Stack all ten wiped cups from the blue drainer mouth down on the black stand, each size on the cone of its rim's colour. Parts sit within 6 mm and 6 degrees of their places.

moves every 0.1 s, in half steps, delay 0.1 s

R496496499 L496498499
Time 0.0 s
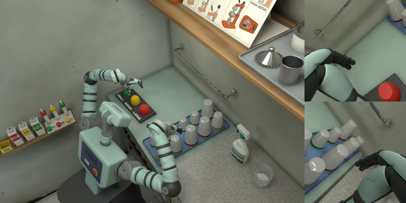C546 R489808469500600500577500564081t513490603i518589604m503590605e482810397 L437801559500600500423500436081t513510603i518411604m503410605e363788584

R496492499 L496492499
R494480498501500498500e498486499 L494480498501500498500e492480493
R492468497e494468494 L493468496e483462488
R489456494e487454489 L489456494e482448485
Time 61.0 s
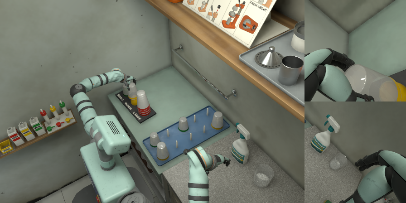C546 R531762391500600500588500547081t513490603i518589604m503590605e498756317 L424829599501600500442500419052t513493605i517429605m503428605e358766531

L501496496
hold
hold
hold
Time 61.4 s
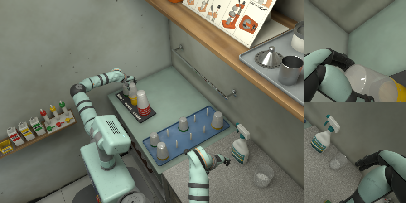C546 R531762391500600500588500547081t513490603i518589604m503590605e498756317 L424829599501600500442500419052t513493605i517429605m503428605e358766531

L501516492t500488499i500509500m501503500
L504536489t500490499i500508500
L504548489t500491499i500507500
L501554492m500502500
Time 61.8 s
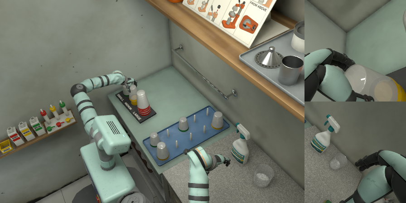C546 R531762391500600500588500547081t513490603i518589604m503590605e498756317 L425835598501600500442500419052t512493604i518428605m504428605e359767532

L499542496t500492500i499506500
L499526497
L499510497
Lt501492500
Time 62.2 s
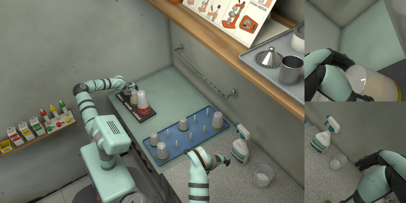C546 R531762391500600500588500547081t513490603i518589604m503590605e498756317 L425844597500600500442500419053t512493604i518428605m503428605e362768534

L499496496
hold
L499496497t501493500
Lt501495500i500504500m501501500
L499494497t500498500i500501500m500501500
Lt500501500i500499500m500499500
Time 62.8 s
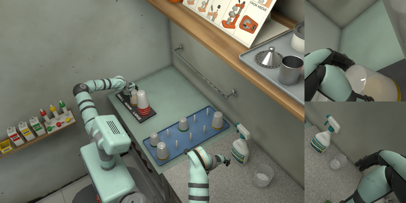C546 R531762391500600500588500547081t513490603i518589604m503590605e498756317 L425843597501600500442500419053t512494604i518428605m503428605e362768534

L499490497t500501500i500499500m500499500
L499486497t500502500i500498500m500498500
L499470497500506500500t500502500i500497500m500497500
L500450494500514500500t500506500i500494500m500494500
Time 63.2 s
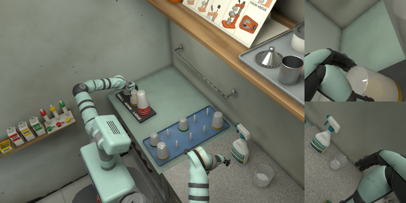C546 R531762391500600500588500547081t513490603i518589604m503590605e498756317 L425842597501600500441500419057t512495604i518426605m503426605e361768533

L503426486500522500500t500508500i500492500m500492500
L506410477500528500500
L514408460500530500500t501504500
L521412444500532500500
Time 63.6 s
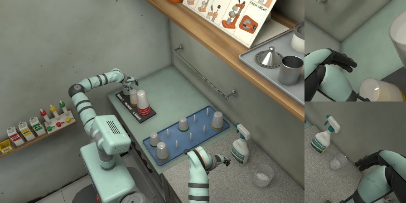C546 R531762391500600500588500547081t513490603i518589604m503590605e498756317 L427825594500600500428500431073t512503604i518418605m503419605e357766530

L527426427500532500500e477502486
L529444415500532500500
L532460407498532499500
L536474402497532501500
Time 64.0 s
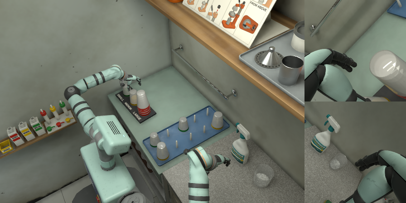C546 R531762391500600500588500547081t513490603i518589604m503590605e498756317 L433811578500600501413501450074t513504604i518418605m503418605e351765527

L537488398498532499500
L538498397498532499500
L538504397498532499500
L537510398498532499500
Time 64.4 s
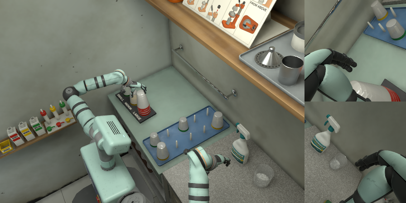C546 R531762391500600500588500547081t513490603i518589604m503590605e498756317 L442810553500600501403500475074t513504604i518418605m503418605e350765525

L536516400498532499500
L536522400498534499500
L536526400498534499500
L534528400498532499500
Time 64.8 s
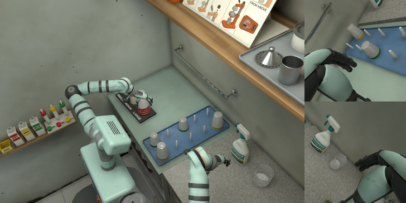C546 R531762391500600500588500547081t513490603i518589604m503590605e498756317 L451814532500600501400500500074t513504605i518418605m503418605e355764528

L534530400498532499500
L536532402498532499500
L535534404498532499500
L532538405498532499500e577502528
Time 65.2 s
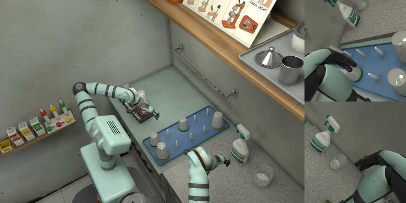C546 R531762391500600500588500547081t513490603i518589604m503590605e498756317 L458821514500600500402500521074t513504605i518418605m503418605e363765533

L532540407500532500500
L532540407500532500500
L530542411498530499500
L528540419498528499500
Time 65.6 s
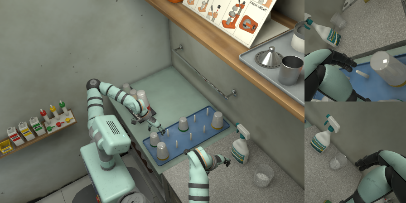C546 R531762391500600500588500547081t513490603i518589604m503590605e498756317 L467831491500600500412500547074t513504605i518418605m503418605e387767540

L521534438498524499500
L512526458501516498500
L503514478501508498500
hold
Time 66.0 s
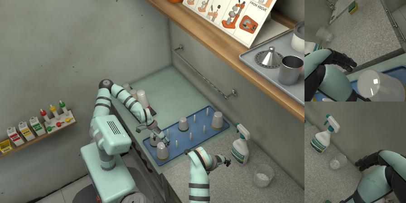C546 R532762391500600500588500547081t513490603i518589604m503590605e498756317 L470838482500600500418500557074t513504605i518418605m503418605e398771541

hold
hold
hold
hold
hold
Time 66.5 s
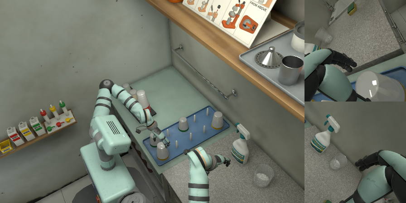C546 R531762391500600500588500547081t513490603i518589604m503590605e498756317 L470838481500600500418500558074t513504605i518418605m503418605e399771541

L497498501
hold
hold
hold
L499524497t500494500i500506500m500505500e515508499
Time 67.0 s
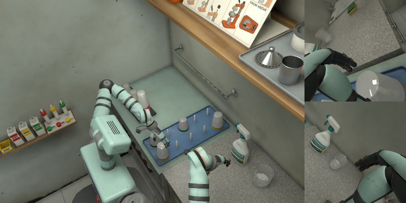C546 R531762391500600500588500547081t513490603i518589604m503590605e498756317 L470838482500600500418500558074t513504605i518418605m503418605e399771541

L499548496t500489500i500511500m500511500
L499544497t500488500i500512500m500512500
L498526499t500489500i500511500m500512500
L498510499t500499500i500501500m500501500
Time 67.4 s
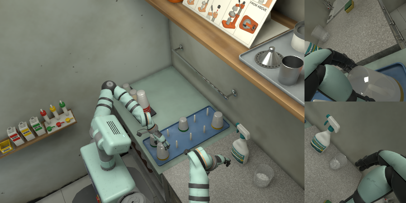C546 R531762391500600500588500547081t513490603i518589604m503590605e498756317 L470846481500600500419500558056t513495605i518427605m503427605e401775541

Lt500494500i500503500
Lt500488500i500506500m500501500
L498500499t501485499i500508499m500503499
Lt501485499i500510499m500505499
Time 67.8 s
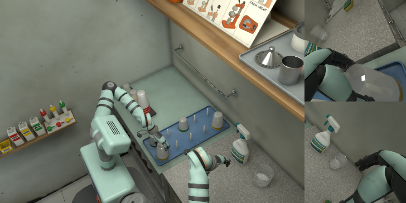C546 R531762390500600500588500547081t513490603i518589604m503590605e498756317 L470847481500600500418500558054t513494605i518428605m503428605e402776541

hold
L497496501
L497478503500496500500i499510500
L494454506500490500500
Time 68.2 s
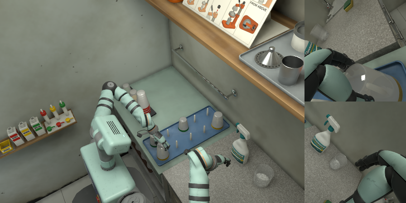C546 R531762391500600500588500547081t513490603i518589604m503590605e498756317 L470847481500600500418500557052t513493605i518428605m503429605e402776541

L492428510500486500500
L491412514500482500500
L487404525500478500500
L485404537500478500500
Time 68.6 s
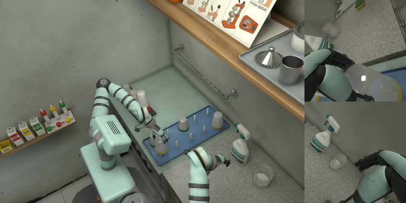C546 R531762391500600500588500547081t513490603i518589604m503590605e498756317 L469831484500600500412500547052t513493605i518428605m503429605e395768540

L481410550500478500500
L475414561500476500500
L472422569500476500500
L470432576500478500500
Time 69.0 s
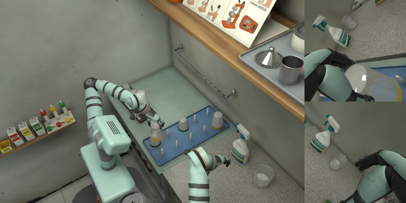C546 R531762391500600500588500547081t513490603i518589604m503590605e498756317 L464810498501600500404501529052t513493605i518428605m503429605e375761536

L468438582500476500500
L466444586499476502500
L465452590499476502500
L466458592502476501500
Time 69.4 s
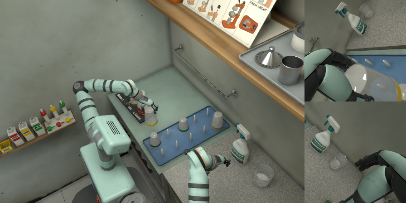C546 R531762391500600500588500547081t513490603i518589604m503590605e498756317 L457799514500600499401501514052t513493605i518428605m503429605e364762533

L466462594502478501500
L463466595502478501500
L463470597502476501500e479514493
L463474597502476501500e487512495
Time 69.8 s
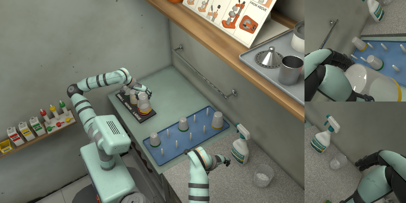C546 R531762391500600500588500547081t513490603i518589604m503590605e498756317 L449791534501600499400501496052t513493605i518428605m503429605e356764529

L462478599502476501500
L461482601501476503500
L462488599501476503500
L462494599504474501500
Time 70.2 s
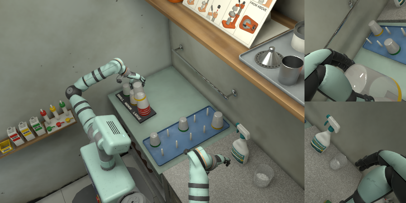C546 R531762391500600500588500547081t513490603i518589604m503590605e498756317 L441787556501600498402500479052t513493605i518428605m503429605e353765528

L461500601504474501500
L462506599502476501500
L463518597502476501500
L463528595504476501500
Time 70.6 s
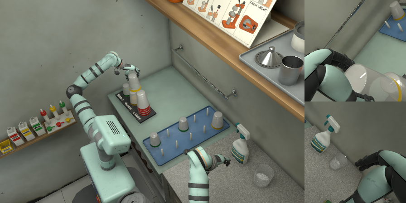C546 R531762391500600500588500547081t513490603i518589604m503590605e498756317 L433787577501600499408501461052t513493605i518428605m503429605e354765528

L466544588503476503500
L470560574501476503500
L477576555502476501500
L483582537504478501500
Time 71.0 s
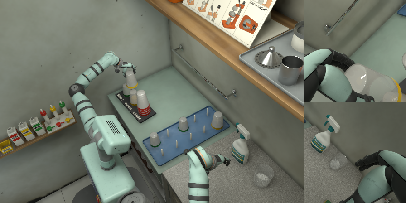C546 R531762391500600500588500547081t513490603i518589604m503590605e498756317 L426799595501600498416500446052t513493605i518428605m503429605e357765530

L489570520504484501500
L496554507502488501500
L498528499
L499506497
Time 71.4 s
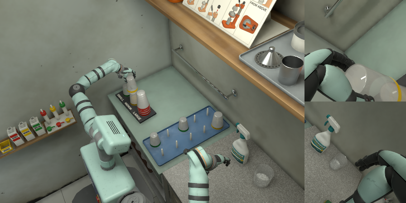C546 R531762391500600500588500547081t513490603i518589604m503590605e498756317 L424813599501600499423500436052t513493605i518428605m503429605e357766531

hold
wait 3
L499496496
hold
hold
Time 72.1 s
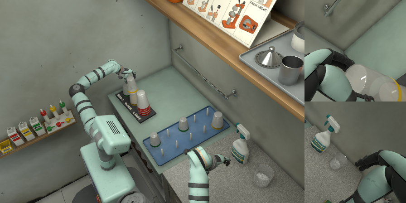C546 R531762391500600500588500547081t513490603i518589604m503590605e498756317 L424813599500600500423500437052t513493605i518428605m503429605e357766530

hold
L500516494t501489499i500509499m501504500
L503540491t501490500i500508500
L503562492t501491500i500507500m501503500
L502576494t501491500i499506500
